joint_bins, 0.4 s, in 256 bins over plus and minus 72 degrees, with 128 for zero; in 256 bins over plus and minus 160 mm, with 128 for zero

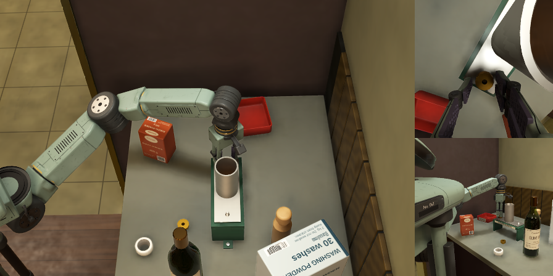R joints -15 108 78 64 78 109 40, 796 -191 133, 0 0 -100, -100 4 0, 41. Torso joints 603. Base. Camera 300 -946 1442, 30 52 -80, 84 -55 -4

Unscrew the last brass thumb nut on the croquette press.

128 127 128 129 129 127 131 88 128 128 128 128
